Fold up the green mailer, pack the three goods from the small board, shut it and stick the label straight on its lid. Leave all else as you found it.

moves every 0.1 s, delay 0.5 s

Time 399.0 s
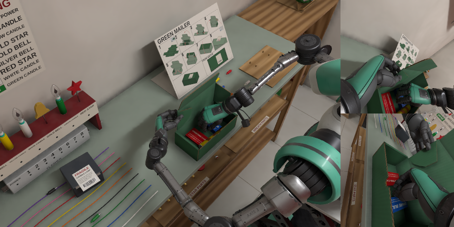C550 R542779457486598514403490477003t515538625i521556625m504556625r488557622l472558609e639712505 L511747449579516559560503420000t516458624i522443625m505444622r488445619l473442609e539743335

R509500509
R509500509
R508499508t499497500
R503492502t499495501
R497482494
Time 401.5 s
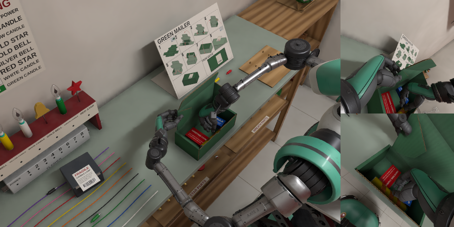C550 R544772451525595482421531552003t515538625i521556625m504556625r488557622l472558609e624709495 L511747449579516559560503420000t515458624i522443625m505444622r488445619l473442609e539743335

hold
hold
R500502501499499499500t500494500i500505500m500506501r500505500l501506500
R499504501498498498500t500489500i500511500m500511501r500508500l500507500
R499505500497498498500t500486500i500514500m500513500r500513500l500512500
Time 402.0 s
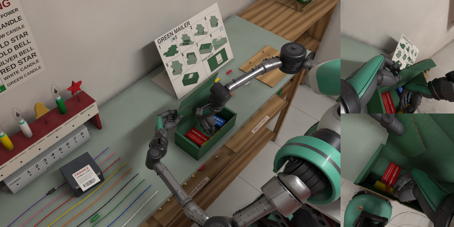C550 R543772448529590468440544567003t515538625i521556625m504556625r488557622l472558609e619710490 L511747449579516559560503420000t516458624i522443625m505444622r488445619l473442609e539743335

R499505500498498498500m500510500l500509500
R499505501498498498500l500507500
R499505501498498498500m500502500
R499505500498497498500r500501500l500502500
R499505500498497498500
R498505500498498498500
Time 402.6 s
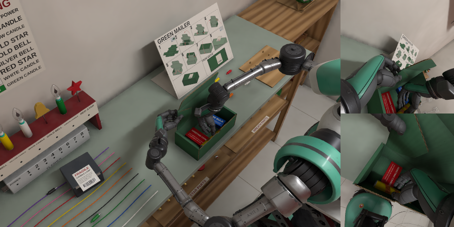C550 R543773448532589466440546565021t515529625i521565625m504565626r488564622l472565609e619711489 L511747449579516559560503420000t515458624i522443625m505444622r488445619l473442609e539743335

R498506500498499499500
R500508500499499499500
R501510500500499500500
R500505501504500504500
R498500501508500509500
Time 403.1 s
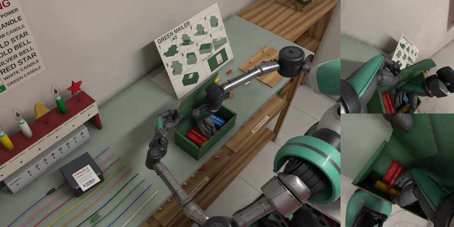C550 R542775449537586464439551561032t515523625i521570625m504570625r487571622l472573609e618713488 L511747449579516559560503420000t515458624i522443625m505444622r488445619l473442609e539743335

R498498502511500511500
R498497502511500512500t501503499e503489506
R498496503511500512500t500505499
R498497503511500511500t500506499
R499499502507500507500
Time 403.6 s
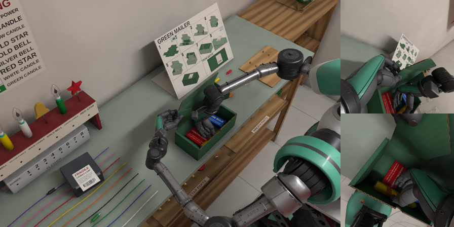C550 R542779449535587466437549560033t515522625i521569625m504570625r487571622l472573609e618714488 L511747449579516559560503420000t515458624i522443625m505444622r488445619l473442609e539743335

R499500501t500507499
R500498502501501501500t500507499
R500496501500501500500t500508499
R501498500497500497500
R502501498494500493500t500504500
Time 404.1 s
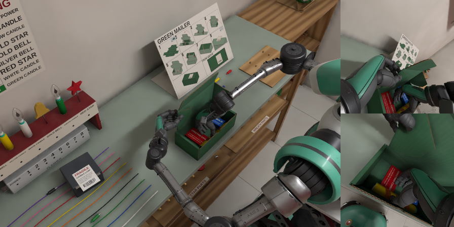C550 R540777450519596482430526566036t515520624i521570625m504570625r487571622l472573609e620710490 L511747448579516559560503420000t515458624i522443625m505443622r488445619l473442609e539743335

R503503498492500491500t500498501
R502503497492500492500t500496501
R502505498495500495500
R501506500
R499503502503500503500
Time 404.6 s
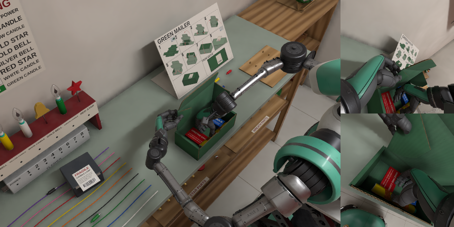C550 R540776451518597482430525567029t515527624i521570625m504570625r487571622l472573609e620710491 L511747449579516559560503420000t515458624i522443625m505443622r488445619l473442609e539743335

R498500502507500507500t500499500
R498498503509500510500
R498497503510500511500e502491504
R498497503511500511500t499503499
R498498503511500510500t499505499
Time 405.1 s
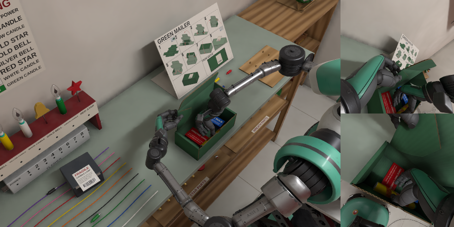C550 R541778449528592473434539564032t515524624i521570625m504570625r487571622l472573609e619712489 L511747449579516559560503420000t515458624i522443625m505443622r488445619l473442609e539743335

R499500502507500507500t499507499
R500501502t499508499
R500499502t499509499
R500497502t499509499
R500497501t499507499
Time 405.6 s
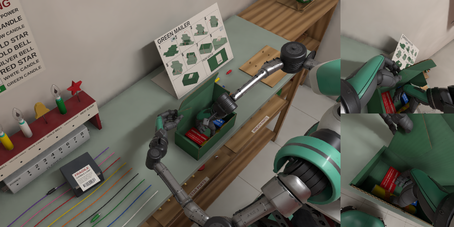C550 R539776451512599488429517568037t515518625i521570625m504570625r487571622l472573609e620709491 L511747448579516559560503420000t515458624i522443625m505443622r488445619l473442609e539743335

hold
Rt500498501
Rt500496501
hold
R501500501497501497500
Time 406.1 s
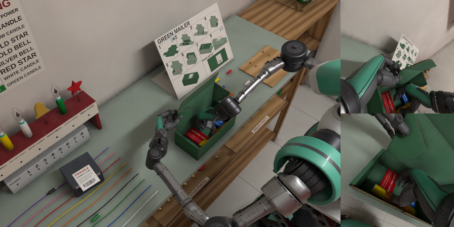C550 R539775451508599492428511569029t515526624i521570625m504570625r487571622l472573609e620708491 L511747449579516559560503420000t515458624i522443625m505443622r488445619l473442609e539743335

R503501502492502492500
R505503503488502488500t500499500
R506504503486502486500
R507504503485501485500
R509504503485501486500e500507499
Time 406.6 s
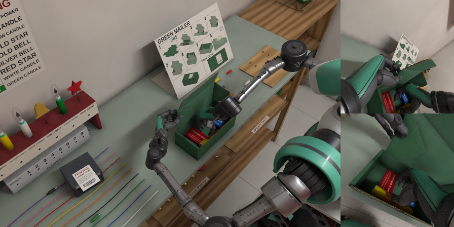C550 R539775452508599492428511569031t515525624i521570625m504570625r487571622l472573609e620708491 L511747449579516559560503420000t515458624i522443625m505443622r488445619l473442609e539743335

R509507502487501488500
R508508502491500491500 Lt499473486m500504498r501504498
R506510501494500494500
R503510500
R501509500
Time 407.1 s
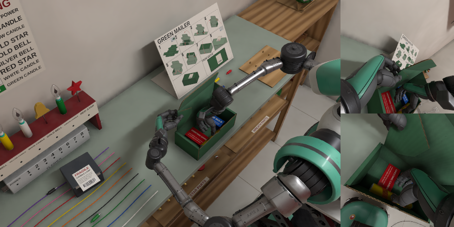C550 R542776452526593473435538566032t515524624i521570625m504570625r487571622l472573609e620711491 L511747449579516559560503420000t515458624i522443625m505443622r488445619l473442609e539743335

hold
Rt501501500
Rt501502500 Lr500503499
Rt501503500
Rt501501500i500497500m500497500r500497500l500497500
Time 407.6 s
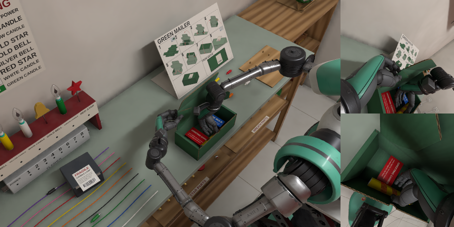C550 R546780452539583459442556559032t515523624i521570625m504570625r487571622l472573609e621715491 L511747449579516559560503420000t515458624i522443625m505444622r489445619l473442609e539743335

Ri500495500m500495500r500494500l500495500
Ri500495500m500495500l500495500
Ri500495500m500495500r500494500l500495500
Rt500501500i500495500m500495500r500494500l500494500
Ri500495500m500495500r500494500l500494500
Ri500495500m500495500r500494500l500494500
Ri500495500m500495500r500494500l500494500
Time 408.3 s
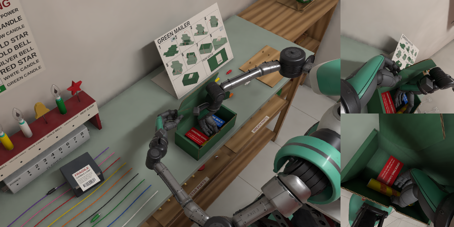C550 R546780452539583459442556559031t515521624i521567625m504567625r487567622l472569609e621716491 L511747449579516559560503420000t515458624i522443625m505444622r488445619l473442609e539743335

Ri500494500m500495500r500494500l500494500
Ri500494500m500495500r500494500l500494500
Ri500494500m500495500l500495500
Ri500495500m500495500
Rt501506500i500498499m500500499r500497499l500496500
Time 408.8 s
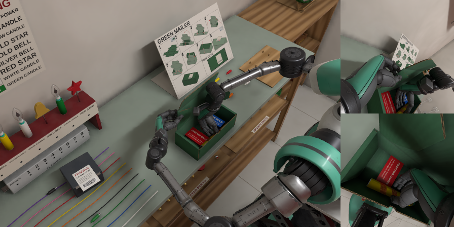C550 R546780452539583459442556559024t515521624i521560626m504560625r487558622l472561609e621716491 L511747449579516559560503420000t515458624i522443625m505444622r488445619l473442609e539743335

Rt501510499i500497498m500500499
Ri500498498
Ri500500499
Ri500501499
Ri500501499
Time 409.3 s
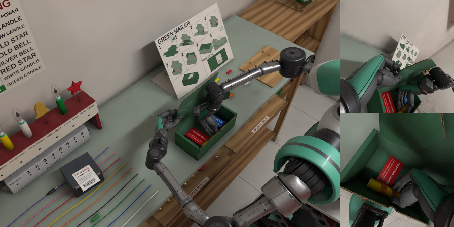C550 R546780452539583459442556559017t515521624i521552626m504553626r487551622l472553610e621716491 L511747449579516559560503420000t515458624i522443625m505444622r488445619l473442609e539743335

Ri500501499
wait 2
R500500497501499500500t500505499i500501500r500499500
R498497496501498500500t500499500i500501500r500499500 L500501500
R497494496501498501500m500501500r500501500l500501500
R496493496501498501500t500497500i500503501m500502500r500503500l500502500
R496493495502498501500t500497500i500507502m500503500r500504500l500503500
R495495494t500496500i500513502m500511500r500511500l500508500
R494497494501499502500t501496500i500519501m500513501r500515500l500517500
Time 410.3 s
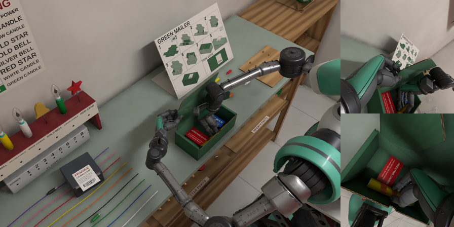C550 R545780452540583460442556559015t514522624i520550625m504553625r487550622l472551610e620715490 L511747449579516559560503420000t515458624i522443625m505444622r488445619l473442609e539743335

R495499494m500512501r501512500
R497503496501500501500r500510500l500509500
R499507498i501506498r500505500l500506499
R500505500503500503500i501502499
R499501501506500506500
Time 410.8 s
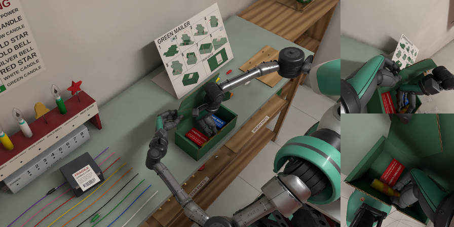C550 R543777450539584463440554558023t514519624i520554626m504560625r487557622l472556610e618714489 L511747448579516559560503420000t515458624i522443625m505444622r488445619l473442609e540743335

R499498501508500508500e503492506
R498497502508501508500t500501500i500502500
R498497502507500508500t500503500
R498497502508500508500t500504500
R499497501508500508500t500505500
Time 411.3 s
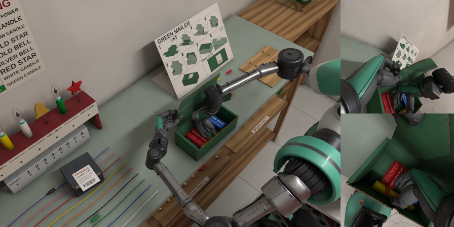C550 R542779449536587466437550560037t515516624i521568625m504569626r487570622l472571609e618715487 L511747449579516559560503420000t515458624i522443625m505443622r488445619l473442609e540743335

R499497501507500508500t500505500
R499499501504500505500
R499500501502500502500t500505500
R499499501t500506500
R500497501t500507499
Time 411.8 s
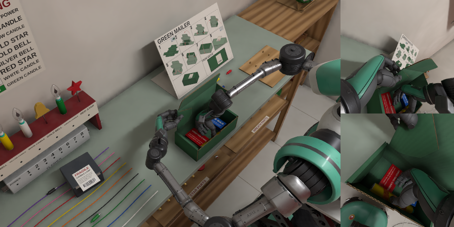C550 R541778450523595478431532566036t515518624i521570625m504569626r487570622l472572609e619711490 L511747449579516559560503420000t515458624i522443625m505443622r488445619l473442609e539743335

R500494500
R500492499t500504499
R498493497498501498500t500501500
R497496495496501496500
R496499493495502495500
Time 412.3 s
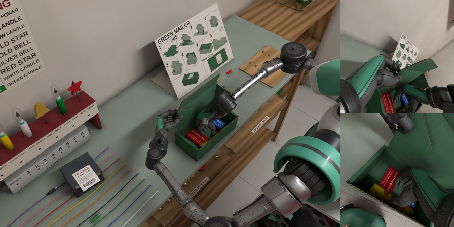C550 R540776450517597483430524567034t515520625i521570625m504569626r487570622l472572609e620710491 L511747448579516559560503420000t515458624i522443625m505443622r488445619l473442609e539743335

R495500492495502495500e492500491
R495501492495502494500
R495502492494502494500
R496502492494502495500
R496502492495501495500
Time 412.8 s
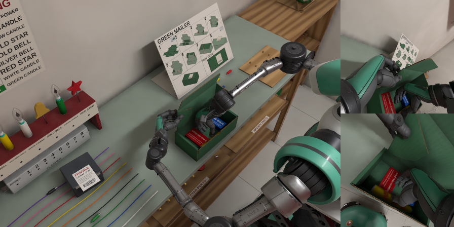C550 R539774449520596480431529567029t515525624i521570625m504569626r487570622l472572609e619709490 L511747448579516559560503420000t515458624i522443625m505443622r488445619l473442609e539743335

R498501494497501497500
R499501498t500499500
hold
hold
R505501505498500498500
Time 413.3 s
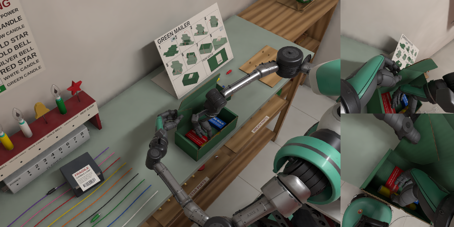C550 R538774444528591470437541566030t515525624i521570625m504569626r487570622l472572609e615711485 L511747449579516559560503420000t515458624i522443625m505443622r488445619l473442609e539743335

R510503509496500497500
R513505512496500496500
R513505512496499496500
R510506509496499497500
R507507506497500498500
R504508503
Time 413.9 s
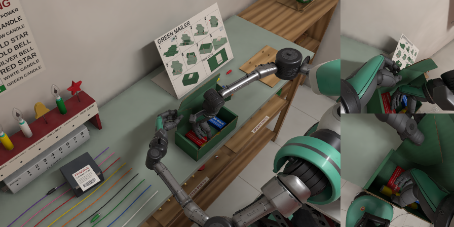C550 R538775444532589467439546565030t515524624i521570625m504569626r487570622l472572609e615712485 L511747448579516559560503420000t515458624i522443625m505443622r488445619l473442609e539743335

R502507502
R499503501504500503500
R499500501508500506500e502492503 Lt500473486i498517492r501504498
R499498501510500509500t500501500
R499497502510500509500i500502501
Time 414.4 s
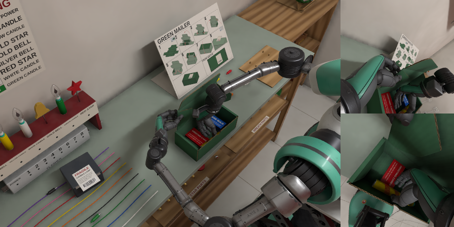C550 R544777448536585462441553562030t515524624i521570625m504569626r487570622l472572609e619714489 L511747448579516559560503420000t515458624i522443625m505443622r488445619l473442609e539743335

R498497502510500509500t500503500
R498497502510500510500i500499500 Lr500503499
R498497501510500510500t501504500i500499500
R499498502510500509500t501505500
R499499502t501506500
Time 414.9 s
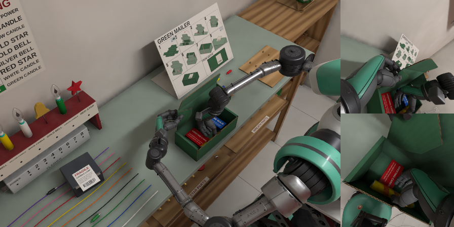C550 R543779449530590469438543566032t515522624i521569625m504569626r487570622l472572609e620713490 L511747448579516559560503420000t516458624i523443625m505443622r489445619l473442609e539743335

R499500501503501502500t501508500
R499500501t502509499
R499499501
R500496501t502508498
R501494501t501507498
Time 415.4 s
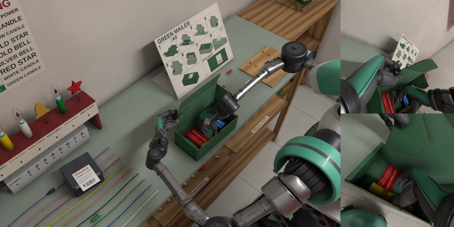C550 R542777451513598486432519571034t514520625i521569626m504569626r487570622l472572609e621709492 L511747448579516559560503420000t516458624i523443625m505443622r489445619l473442609e539743335

Rt500503499
R500497500t499497501
Rt499495501
Rt499495501
hold
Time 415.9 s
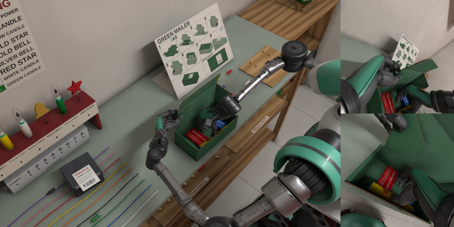C550 R542775451512598487433518572028t516527624i521569626m504569626r487570622l472572609e620709492 L511747448579516559560503420000t516458624i523443625m505443622r489445619l473442609e539743335

R500501500497500498500e500498500
R501504499492500493500
R501506499488499489500
R501507498486499487500
R501507498486500487500
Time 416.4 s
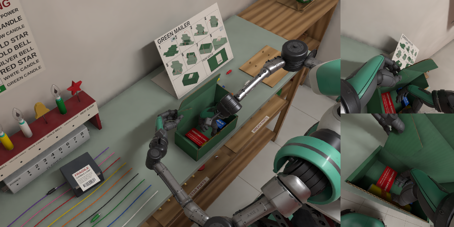C550 R542774451512598487433518572029t515525624i521569626m504569626r487570622l472572609e621708492 L511747448579516559560503420000t516458624i523443625m505443622r489445619l473442609e539743335

R502507498487500488500
R502508499490500491500
R501509500495500495500
R500506501501500501500
R498502502507500506500
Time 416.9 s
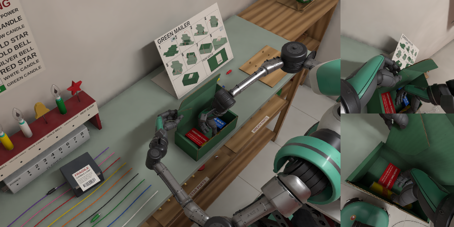C550 R543776450525593474436536567030t515524625i521569626m504569626r487570622l472572609e620711491 L511747448579516559560503420000t516458624i523443625m505443622r489445619l473442609e539743335

R497499503510500509500i500504501
R496497504512500510500e502488504
R496496504512500511500t501504499
R496496505512501511500t501506499
R497498504511501511500t501507499i500499500
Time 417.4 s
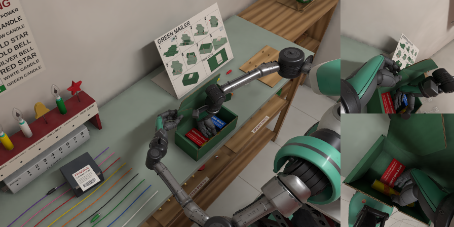C550 R544779449536585462441552562029t515524625i521566625m504569626r487570622l472572609e619715489 L511747448579516559560503420000t516458624i523443625m505443622r489445619l473442609e539743335

R496498505511500511500t501508499
R496500505511500510500t501510499
R497502505512500510500
R498504503510500508500t500509499
R499504501506500505500t500505499
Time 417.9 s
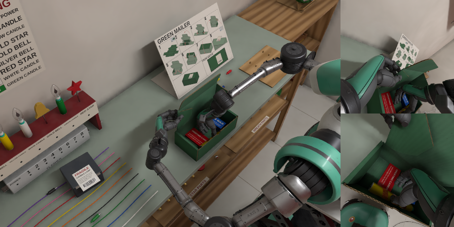C550 R541777451519596480434527570035t514519625i521570626m504569626r487570622l472572609e620709491 L511747448579516559560503420000t516458624i523443625m505443622r489445619l473442609e539743335

R499498501t500498500
R501496500t500495501
R501494500
R501492499e500493500
R501492499498500498500
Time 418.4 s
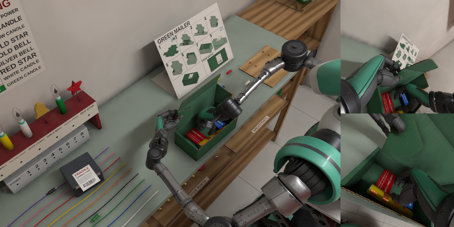C550 R539777454504600496431506572026t516528624i521569626m504569626r487570622l472572609e620708491 L511747448579516559560503420000t516458624i523443624m505443622r489445619l473442609e539743335

R503495497495501496500
R504499496493502494500
R505501496492502493500
R504502496491502492500
R504503497491502492500
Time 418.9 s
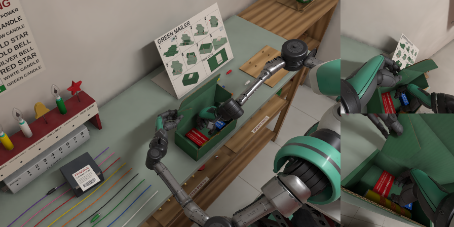C550 R539775454503600497431504573029t515525625i521569626m504569626r487570622l472572609e620707491 L511747448579516559560503420000t516458624i523443624m505443622r489445619l473442609e539743335

R504503496491502492500
R504503496492501493500
R504502497494501494500
R502501499
hold
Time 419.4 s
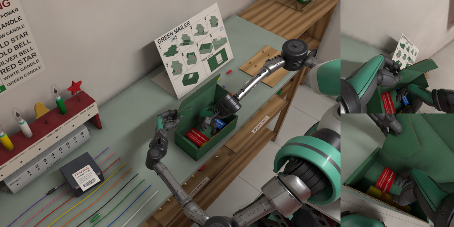C550 R542774452512598486434519573029t515525625i521569626m504569626r487570622l472572609e620707492 L511747448579516559560503420000t516458624i523443624m505443622r489445619l473442609e540743335

hold
hold
R493501493498499499500
R485501486496498497500
R481502481495497496500
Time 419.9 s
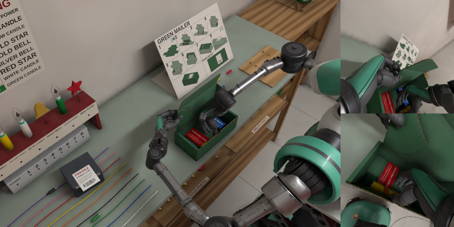C550 R544775450522594474439534572029t515525625i521569626m504569626r487570622l472572609e620710491 L511747448579516559560503420000t516458624i523443624m505443622r489445619l473442609e540743335

R481502482495497496500
R486504487496497497500 Lt500473486i497518492m500503499r500504498
R491506492e493511488
R497508496
R499507498 Li494519491
R499503501503500503500
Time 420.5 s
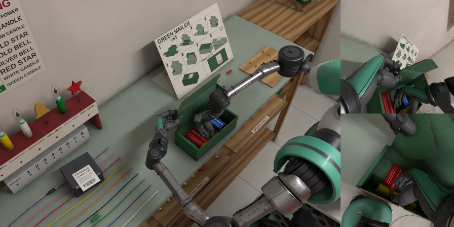C550 R538776444527591470439540568029t515525625i521569626m504569626r487570622l472572609e614712484 L511747448579516559560503420000t516458624i523443625m505443622r489445619l473442609e540743335

R498499503507500506500t499500500
R497497504509501508500e503500504 Lt499470485i491519490
R497497505510502509500e503504503
R497497505510503509500t499502499e503504503 Li493517490
R497497505510503509500e502505502 Lt503471486i498514493
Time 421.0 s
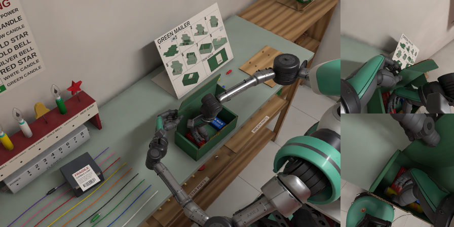C550 R535778441530590469438543565030t515524625i521569626m504569626r487570622l472572609e612715480 L511747448579516559560503420000t517459624i528445624m505444622r489445619l473442609e539743335

R497498505510503509500t500503499e501508500 Li500512495
R497499505511503509500e501511498
R498500505512504509500t500505500e501512497
R498501504512504509500t500505500e500509496 Li500515494m500505498l500501500
R498502504511503509500e500509496
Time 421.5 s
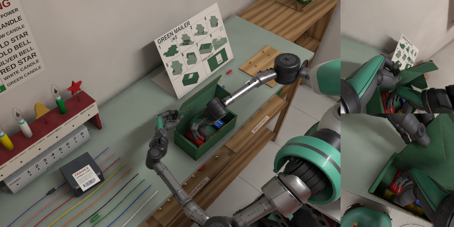C550 R533777443517597481435526571032t515522625i521569626m504569626r487570622l472572609e613716482 L511747449579516559560503420000t513459624i520445624m505444622r489445619l473442609e539743335

R498503503511503508500t500503500e500511495
R499502502
R500500500504501502500t500498500
R500499501501500501500t500497500
hold
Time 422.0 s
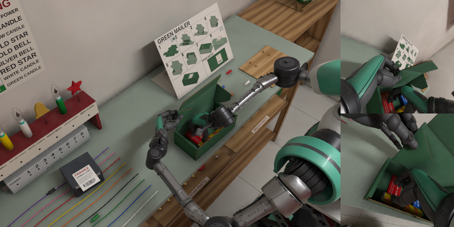C550 R531774446500600500437500578028t515526624i521569626m504569626r487570622l472572609e614721481 L511747448579516559560504420000t514458624i520444624m505443622r488444619l473442609e540743335

hold
R500495501496499497500
R501491503492498494500
R503491503489498491500
R505496501488498490500
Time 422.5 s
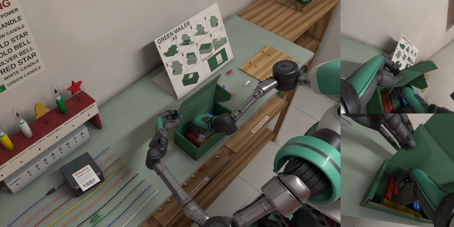C550 R530775447494599508439490579028t515526624i521569626m504569626r487570622l472572609e614723480 L511747449579516559560504420000t514458624i519444624m505443622r489444619l473443609e539743335

R506501499488497490500
R506503499489497491500
R507503499490497491500
R507503499490498491500 Lt504472486
R506503499490498491500
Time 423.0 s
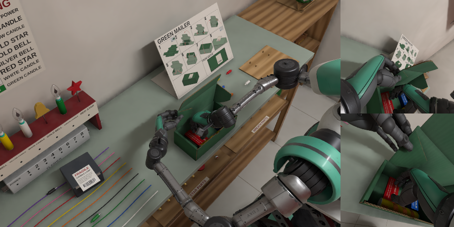C550 R531773447501600499437501578030t515524624i521569626m504569626r487570622l472572609e615722481 L511747449579516559560504420000t514458624i519444624m505443622r489444619l473443609e539743335

R506503498490497492500
R506504498491497493500
R506506498492498493500
R504508499
R501509499
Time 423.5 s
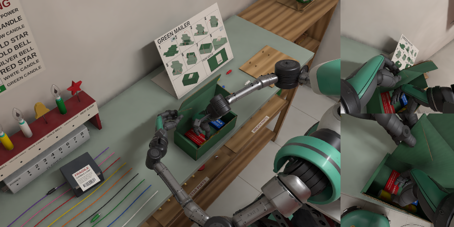C550 R535774446518596481436526573030t515524624i521569626m504569626r487570622l472572609e616724483 L511747449579516559560504420000t514458624i519444624m505443622r489444619l473443609e539743335

R500509500500500500500
R500508499
R500504501503501503500t500499501
R499502502506501505500
R498499503508502507500 Lt505472486m500506497r500504498
